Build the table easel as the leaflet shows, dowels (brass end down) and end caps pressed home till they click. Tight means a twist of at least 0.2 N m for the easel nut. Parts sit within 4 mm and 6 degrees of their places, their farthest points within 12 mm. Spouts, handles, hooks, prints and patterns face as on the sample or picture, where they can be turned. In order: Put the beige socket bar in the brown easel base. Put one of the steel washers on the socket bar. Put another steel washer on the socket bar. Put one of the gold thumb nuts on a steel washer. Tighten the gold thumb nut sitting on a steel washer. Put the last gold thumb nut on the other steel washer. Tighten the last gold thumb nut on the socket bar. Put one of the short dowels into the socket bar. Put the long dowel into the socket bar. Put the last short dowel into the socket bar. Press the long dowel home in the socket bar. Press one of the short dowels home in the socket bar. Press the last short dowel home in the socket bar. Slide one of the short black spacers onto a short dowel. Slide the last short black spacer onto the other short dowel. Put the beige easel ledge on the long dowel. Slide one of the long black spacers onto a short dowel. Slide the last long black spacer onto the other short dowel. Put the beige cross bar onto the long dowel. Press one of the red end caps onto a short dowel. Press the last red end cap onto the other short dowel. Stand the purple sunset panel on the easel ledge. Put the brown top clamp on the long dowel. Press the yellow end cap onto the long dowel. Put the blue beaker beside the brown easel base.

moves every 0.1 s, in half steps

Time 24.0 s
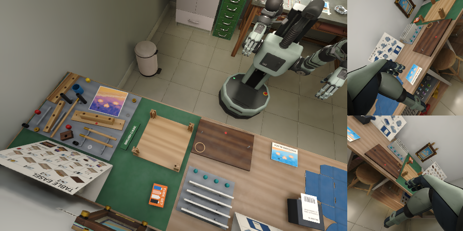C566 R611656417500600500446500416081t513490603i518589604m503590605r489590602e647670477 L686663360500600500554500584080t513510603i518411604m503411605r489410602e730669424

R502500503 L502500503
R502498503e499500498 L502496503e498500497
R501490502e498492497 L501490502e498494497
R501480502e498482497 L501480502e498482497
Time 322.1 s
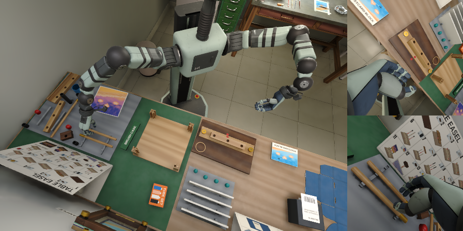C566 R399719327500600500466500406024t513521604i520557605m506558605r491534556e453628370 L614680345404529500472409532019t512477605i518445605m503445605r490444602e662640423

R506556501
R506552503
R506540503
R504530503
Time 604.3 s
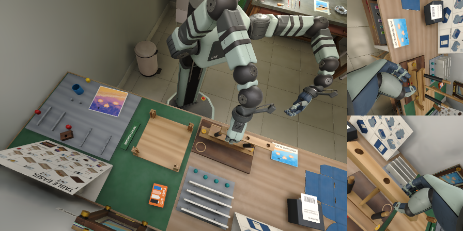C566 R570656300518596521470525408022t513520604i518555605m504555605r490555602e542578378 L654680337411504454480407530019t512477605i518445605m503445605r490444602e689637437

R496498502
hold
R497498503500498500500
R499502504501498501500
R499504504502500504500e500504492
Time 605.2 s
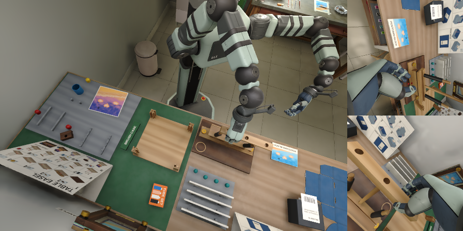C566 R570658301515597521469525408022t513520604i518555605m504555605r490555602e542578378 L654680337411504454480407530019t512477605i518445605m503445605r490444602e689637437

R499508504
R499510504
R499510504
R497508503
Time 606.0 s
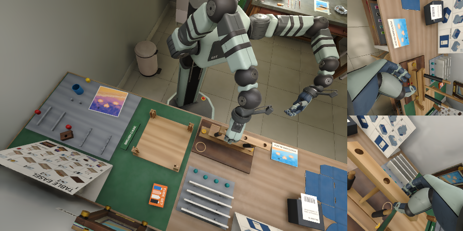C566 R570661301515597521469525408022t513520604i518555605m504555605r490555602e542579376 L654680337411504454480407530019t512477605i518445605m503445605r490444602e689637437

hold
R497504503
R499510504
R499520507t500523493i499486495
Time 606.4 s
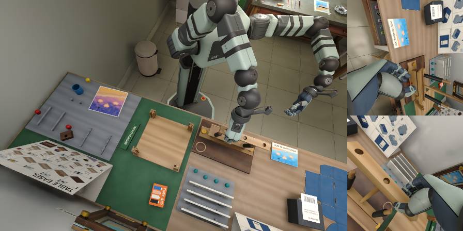C566 R570662302515597522469525408022t513520604i518555605m504555605r490555602e542579376 L654680337411504454480407530019t512477605i518445605m503445605r490444602e689637437

R500528508e502508486
R502534510e496508480
R502534510e499510480
R499534510500500500500e506510484
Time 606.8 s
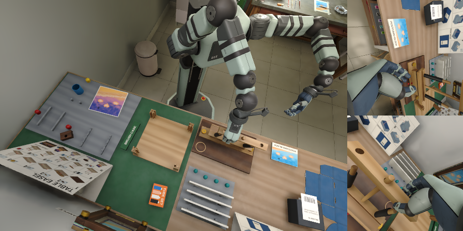C566 R571668303515597521469525408023t513520605i517555605m504555605r490554602e542580374 L654680337411504454480407530019t512477605i518445605m503445605r490444602e689637437

R499532510e509510487
R500524508
R500516506
R497506503
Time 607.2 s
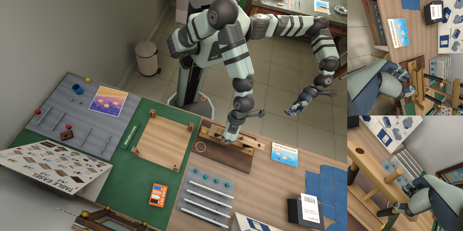C566 R572674305515597522469525408023t513520605i517555605m504555605r490554602e543582372 L654680337411504454480407530019t512477605i518445605m503445605r490444602e689637437

hold
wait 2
R499498501
R497500503500502500500
R499504504
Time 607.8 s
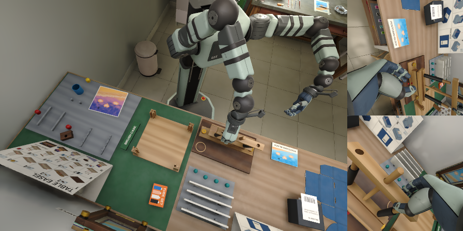C566 R572675305515597522469525408023t513520605i517555605m504555605r490554602e544582372 L654680337411504454480407530019t512477605i518445605m503445605r490444602e689637437

R499504504501502499500
R499504504
R497506503
R497508503500498500500
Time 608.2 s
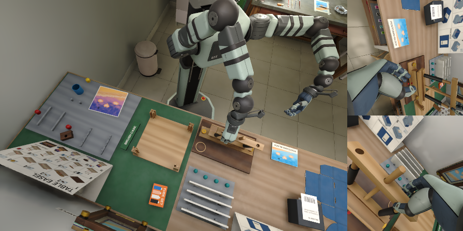C566 R572676305515596522468526409023t513520605i517555605m504555605r490554602e544582371 L654680337411504454480407530019t512477605i518445605m503445605r490444602e689637437

R499506501500496500500
R499504501500498500500
R499502504500506500500e498504493
Re495504490
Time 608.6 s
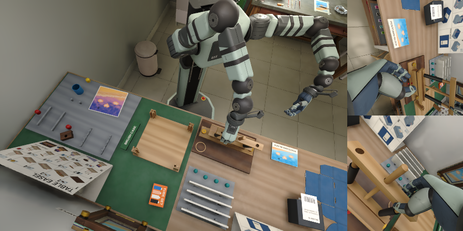C566 R572678306515596522468526409023t513520605i517555605m504555605r490554602e544583371 L654680337411504454480407530019t512477605i518445605m503445605r490444602e689637437

R497500503500500500500
R497502500500496500500e494502489
R497502500499494499500
hold
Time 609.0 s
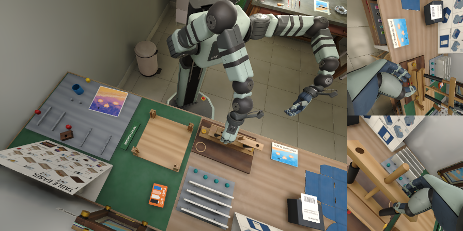C566 R572678306515596522469526408023t513520605i517555605m504555605r490554602e542582369 L654679337411504454480407530019t512477605i518445605m504445605r490444602e689637437

R497502500500496497500
R499504501
R499504504500502500500
R499504504500504503500
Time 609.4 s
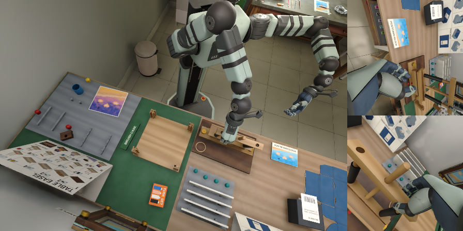C566 R572679306515596522470526408023t513520605i517555605m504555605r490554602e542583369 L654680337411504454480407530019t512477605i518445605m503445605r490444602e689637437

R497504503
R497502503500498500500
R496500502
hold
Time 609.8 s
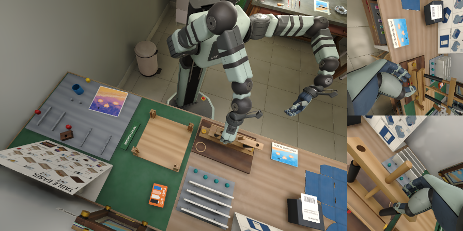C566 R572679306515596522470526408023t513520605i517555605m504555605r490554602e542583369 L654680337411504454480407530019t512477605i518445605m503445605r490444602e689637437

hold
hold
hold
R499500501500500497500
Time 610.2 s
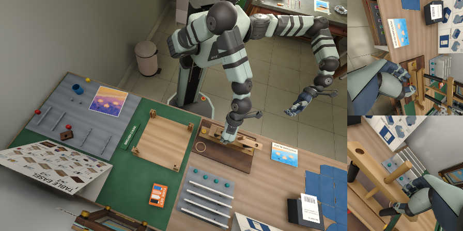C566 R572679306515596522470526408023t513520605i517555605m504555605r490554602e542583369 L654680337411504454480407530019t512477605i518445605m503445605r490444602e689637437

hold
R497504503500502497500
R497506503500502497500
R497510506
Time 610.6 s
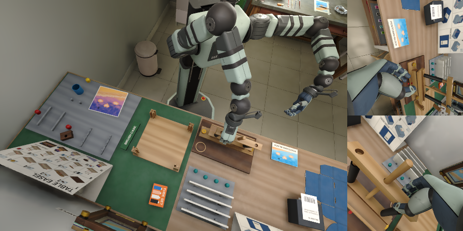C566 R572680306516596522470526408023t513520605i517555605m504555605r490554602e542583368 L654680337411504454480407530019t512477605i518445605m503445605r490444602e689637437

R499512507
R499514507499500499500
R499514504
R499514504
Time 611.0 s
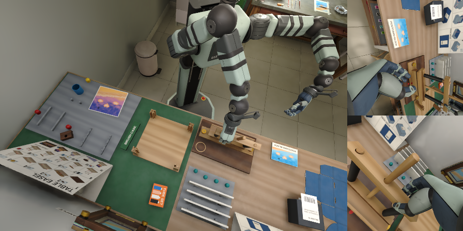C566 R573684307517596522470526408023t513520605i517555605m504555605r490554602e542584367 L654680337411504454480407530019t512477605i518445605m503445605r490444602e689637437

R499512504
R499510504
R499506504
R497502503
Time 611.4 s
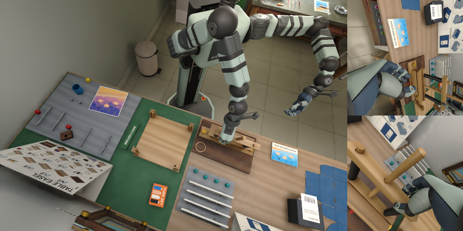C566 R573686308517596522470526408023t513520605i517555605m504555605r490554602e543585366 L654680337411504454480407530019t512477605i518445605m503445605r490444602e689637437

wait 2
Rt499512497i500493498m500497499r500499500
Rt501500500i500499500m500499500r500499500
Rt500499500i500501500m500501500r500501500
hold
Rt499500500i500501500m500502500r500502500
Ri500501500r500502500
Rt500496500i500505500m500505500r500505500
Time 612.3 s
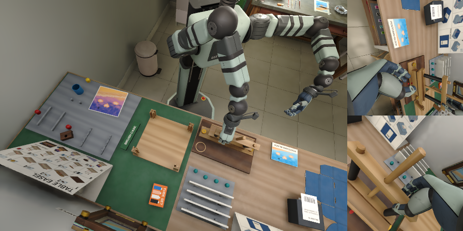C566 R573686307517596522470526408028t513517605i517557605m503557606r490556602e543585366 L654680337411504454480407530019t512477605i518445605m503445605r490444602e689637437

Rt500494500i500510500m500509500r500509500
Rt500495500i501508500r500509500
Rt500498500
hold
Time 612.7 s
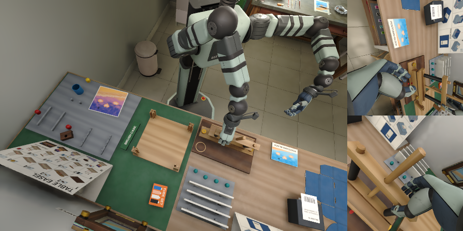C566 R573686307517596522470526408041t513512605i518566605m503566606r489566602e543585366 L654680337411504454480407530019t512477605i518445605m503445605r490444602e689637437

hold
R497496500
R497492500
R494482500
R493474502
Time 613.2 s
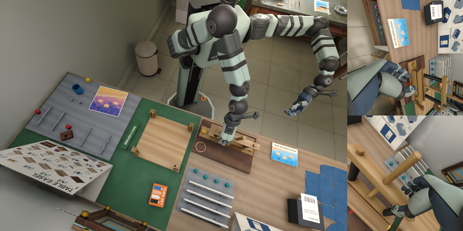C566 R573684307517596522470526408041t513513605i518566605m503566606r489566602e542584367 L654680337411504454480407530019t512477605i518445605m503445605r490444602e689637437

R496470507
R501468520
R504470528
R506474532
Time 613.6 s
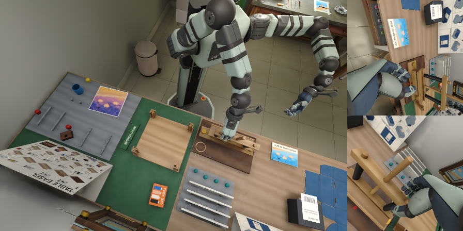C566 R573678310517596522470526408041t513513605i518566605m503566606r489566602e541581372 L654680337411504454480407530019t512477605i518445605m503445605r490444602e689637437

R506480527
R502486521
R501492511
hold
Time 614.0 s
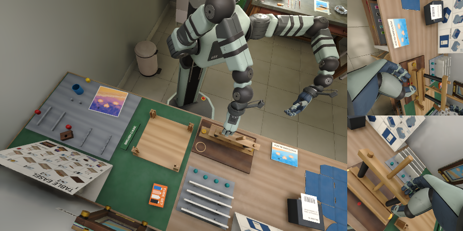C566 R574675315517596522470526408041t513513605i518566605m503566606r489566602e540578376 L654680337411504454480407530019t512477605i518445605m503445605r490444602e689637437

hold
hold
B497497504
B489489516
B478478533
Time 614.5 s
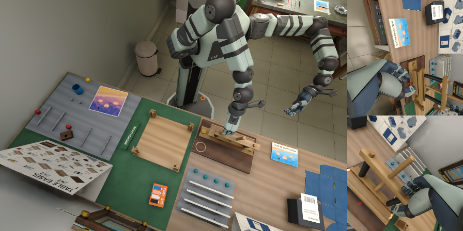C566 R575675315516596522471526408041t513513605i518566605m503566606r489566602e539578376 L654680339412504453480406529019t512477605i518445605m503445605r490444602e687637440

B468468548
B462462557
B460460559
B464463554
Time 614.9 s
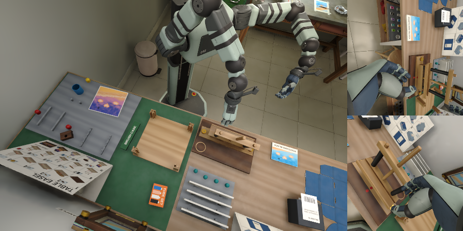C566 R573674329513596524486526404041t513513605i518566605m503566606r489566602e529578383 L648679365420504440475407526019t512477605i518445605m503445605r490444602e666637469

B471471544
B481481530
hold
hold
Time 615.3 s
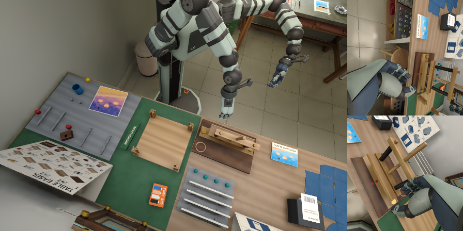C566 R572675336511596525495526404041t513513605i518566605m503566606r489566602e524579385 L642679378427505432473407523019t512477605i518445605m503445605r490444602e651637483

hold
hold
hold
hold
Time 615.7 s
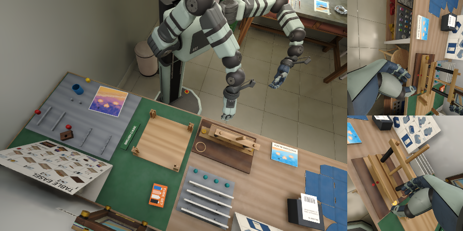C566 R574675335511596526495526404041t513513605i518566605m503566606r489566602e524578385 L645680377426504433473407523019t512477605i518445605m503445605r490444602e652637483

hold
hold
hold
hold
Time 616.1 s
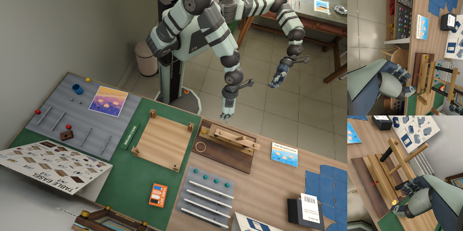C566 R573675335511596526495526404041t513513605i518566605m503566606r489566602e524578385 L644679377426504433473407524019t512477605i518445605m503445605r490444602e652637483

hold
Rt500499500i500501501
Rt500494500i501508501m500504500r500494498
Rt500486501i501516501m501512501r501478488
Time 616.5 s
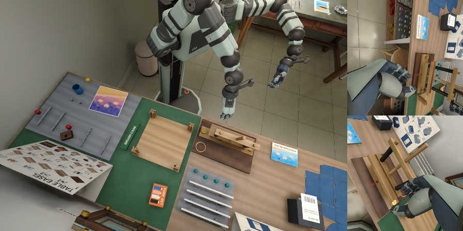C566 R573675335511596525495526404043t513511605i518568606m503566606r489565602e524578385 L644679377426504433473407524019t512477605i518445605m504445605r490444602e652637483

Rt500480499i502518499m501520500r502469471
Rt500482498i502515497m502520499r502474460
Rr501489466
Rr501498481
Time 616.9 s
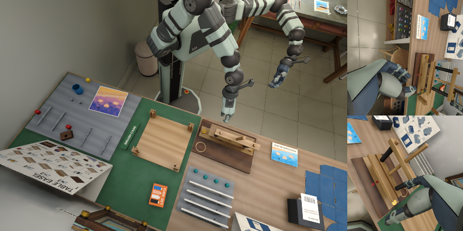C566 R573675335511596526495526404081t513491604i520585606m505588605r491533563e524578385 L644680377426504433473407523019t512477605i518445605m504445605r490444602e652637483

Rr500499494
Rr500500497
hold
hold
R482496497500502500500t500507501i500499500m500496500
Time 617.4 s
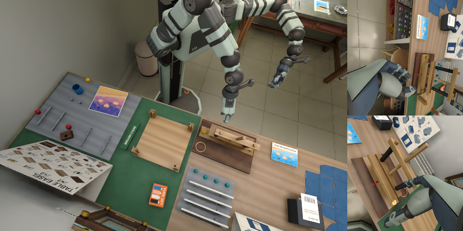C566 R573675335511596526495526404081t513489603i520585606m505589605r491534555e524578385 L644680377426504433473407523019t512477605i518445605m503445605r490444602e652637483

R464492492500504500500t500511501i500496500m500493500
R439486487498508501500t500513501i500493499m500490500
R419482481498510501500t500512500i500494499m500489500
R407480477498510501500t500512500m500489500
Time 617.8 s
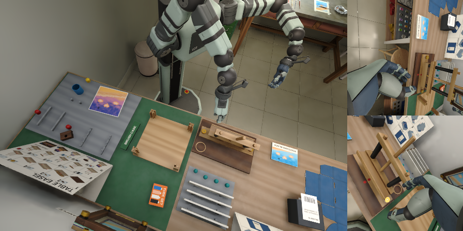C566 R562673332511596524490525404063t513502604i520577606m505580605r491534555e518575386 L644680377426504433473407524019t512477605i518445605m503445605r490444602e652637483

R402480477498512504500t500512500i500496499m500489500
R402480477498512504500t500507500i500493499m500489500
R405480478498512504500t500505500i500490500m500495500
R420482482499510503500t500502500i500495500m500495500
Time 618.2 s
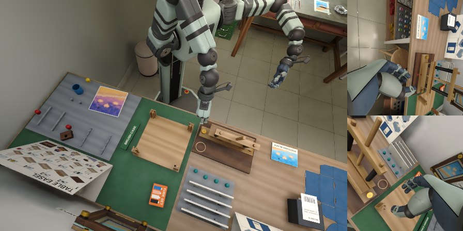C566 R542668327511597522481524405043t513513604i520569605m505567605r491534555e507572387 L644680377426504433473407524019t512477605i518445605m503445605r490444602e652637483

R435486484498508501500i500495500
R444492486498506501500t500504500i500499500m500497500e505496518
R436488486499508503500t500501500i500498500m500499500e550500544
R423480483499510503500t500507499i500496500m500496499r500500499e556504543
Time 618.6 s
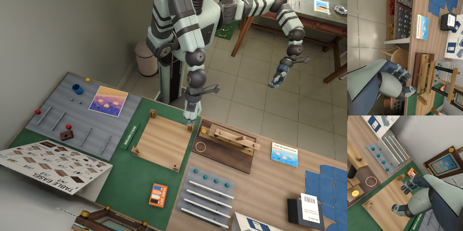C566 R529666324511597521475523406037t513516604i520566605m505565605r491534555e507571392 L644680377426505433473407523019t512477605i518445605m503445605r490444602e652637483

R411476479497512502500t500498500i500499500m500500501r500500501e527502521
R402478477497512502500m500501500r500500501e501500502
R397482476498512501500r500500501e487498491
R398484477499512503500t500498500m500501500e481498486
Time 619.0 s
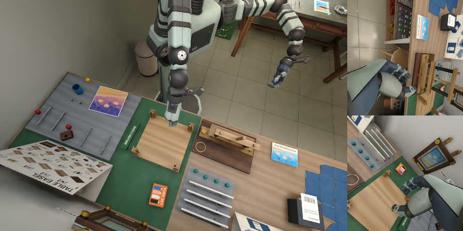C566 R509661319512598518467521408037t513515604i520564605m505565605r491534556e509571395 L644680377426504433473407523019t512477605i518445605m503445605r490444602e652637483

R400488481498512504500e486500483
R396492486498514504500e502506477
R395496491498514504500e516510469
R393498492498514504500e519514459
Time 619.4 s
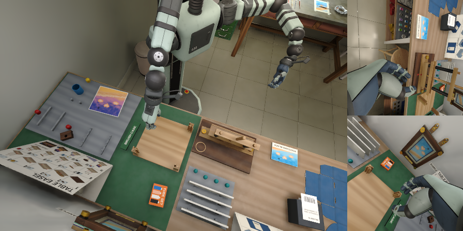C566 R488660315511598516458519411038t513514604i520565605m505565605r491534556e508571390 L644680377426504433473407523019t512477605i518445605m503445605r490444602e652637483

R391498493498514504500e514516451
R391500493497516502500e505520445
R390500495497516502500e491518444
R391500496498514504500e467512452
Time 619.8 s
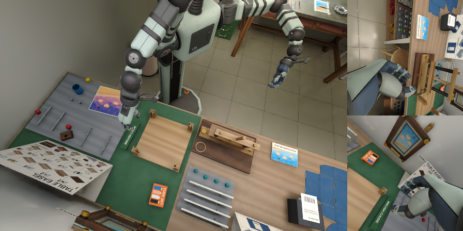C566 R466659313510599512448516416038t513514604i520565605m505565605r491534556e508575379 L644680377426504433473407523019t512477605i518445605m503445605r490444602e652637483

R393500500498514504500
R396500505498514504500
R398500508498516504500e459512465
R398500511498516504500e460516464
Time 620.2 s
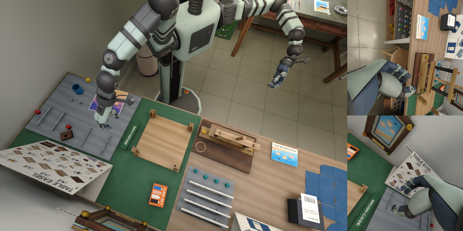C566 R443659314509599510439513422038t513514604i520565605m505565605r491534556e498576372 L643679377426504433473407524019t512477605i518445605m503445605r490444602e652637483

R402500510498514504500e451514472
R400500511498514504500e442510480
R402502513497514502500e446516475
R403508515497514502500e449524469
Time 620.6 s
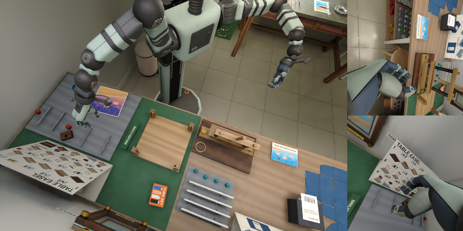C566 R423660316508599507431511428038t513514604i520565605m505565605r491534556e486579367 L644679377426504433473407523019t512477605i518445605m503445605r490444602e652637483

R408520516498514504500e448526471
R419538518498512504500e446526478
R427554523498512504500
R431564525498512504500
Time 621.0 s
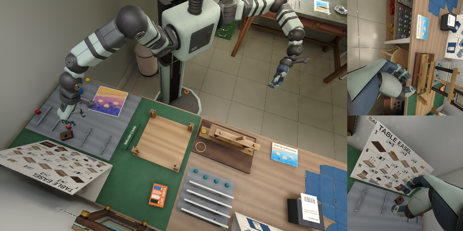C566 R407665318507600506425509434038t513514604i520565605m505565605r491534556e474585362 L644680377426505433473407523019t512477605i518445605m503445605r490444602e652637483

R432570527498510504500
R433572526498510504500e447554470
R433572526497512502500e449560469
R435572525497512502500e443558482
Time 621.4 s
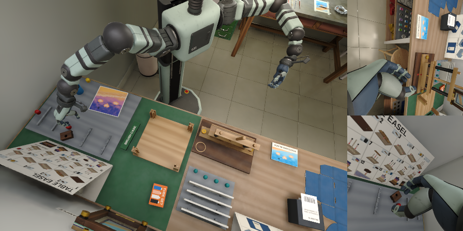C566 R392680323505600504420506440038t513514604i520565605m505565605r491534556e462595357 L643679377426505433473407523019t512477605i518445605m503445605r490444602e652637483

R435572525498510504500
R435572528499510503500
R435570528499510503500e447568491
R435570525497510502500e451574494
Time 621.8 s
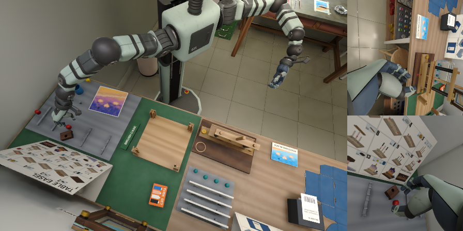C566 R377698329504600502415504447038t513514604i520565605m505565605r491534556e449608356 L643679377426505433473407524019t512477605i518445605m503445605r490444602e652637483

R435572525498510504500
R435572525498512504500
R438568525498512504500
R441566526497510502500
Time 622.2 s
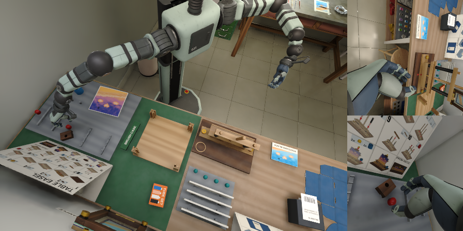C566 R363713334502600501411502454038t513514604i520565605m505565605r491534556e438624358 L643679377426505433473407523019t512477605i518445605m503445605r490444602e652637483

R449554521498508501500
R465538515498506501500
R479520511
R492508505
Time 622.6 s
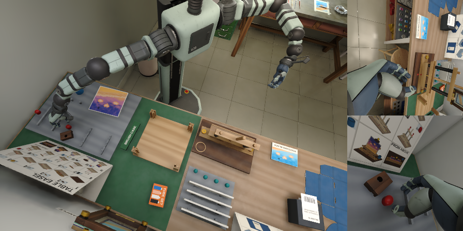C566 R355722337501600499409501458038t513514604i520565605m505565605r491534556e433636362 L643679377426505433473407523019t512477605i518445605m503445605r490444602e652637483

hold
hold
hold
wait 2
R502498503
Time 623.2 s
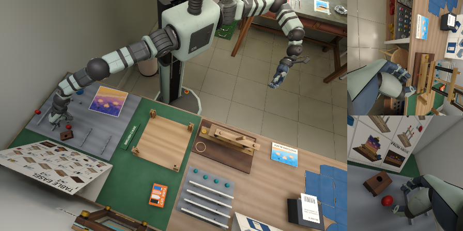C566 R354722337501600499409501458038t513514604i520565605m505565605r491534556e432636362 L643679377426505433473407523019t512477605i518445605m503445605r490444602e652637483

R503498505
hold
hold
hold
R500506500
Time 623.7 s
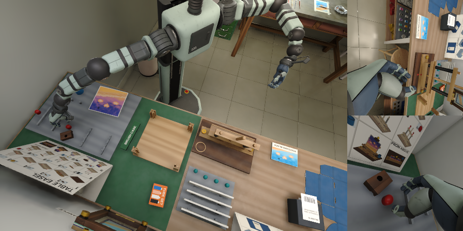C566 R355722337501600499409501458038t513514604i520565605m505565605r491534556e433636362 L643679377426505433473407523019t512477605i518445605m503445605r490444602e652637483

R502518499501500502500
R503534498
R502542496
R501540497498502501500
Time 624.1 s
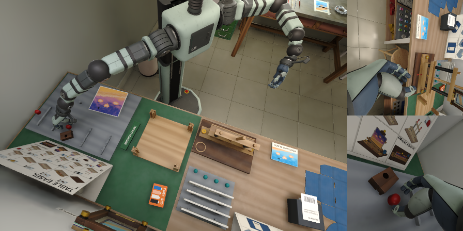C566 R355730336500600500409500459038t513514604i520565605m505565605r491534556e431640363 L643679377426505433473407523019t512477605i518445605m503445605r490444602e652637483

R500532500
R500520500
R501512502
hold
